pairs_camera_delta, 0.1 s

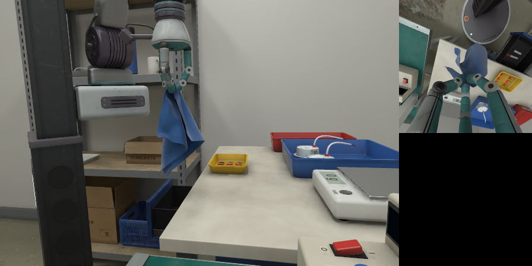R -54 -93 537, 3 99 15, 32 -15 94, 0, tips 0 -6 123, 7 4 123, -4 3 122. Camera 987, -3 -99 -14

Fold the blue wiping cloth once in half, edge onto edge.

position x=-54 y=+12 z=-6 rotation rx=+0.1 ry=+2.5 rz=+0.3 grip=+45 thumb thumb_x=+0 thumb_y=+30 thumb_z=-25 index index_x=-35 index_y=-19 index_z=-37 middle middle_x=+32 middle_y=-18 middle_z=-37
